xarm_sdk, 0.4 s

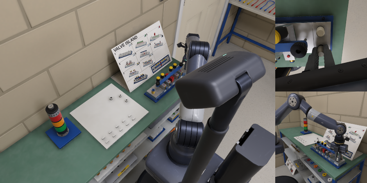R 418 -506 858, 0 -1 -100, 28 -96 1, 14. Base. Camera -132 506 1904, 46 -46 -76, -71 -71 0
arm.set_servo_cartesian([417.9, -506.0, 858.4, 179.4, -0.1, 16.1])
arm.set_gripper_position(111)
base.move(0.0, 0.0, 0.0)

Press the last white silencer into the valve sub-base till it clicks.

arm.set_servo_cartesian([416.9, -505.3, 851.3, 179.8, 0.3, 16.0])
arm.set_gripper_position(0)
base.move(0.0, -0.1, 0.0)
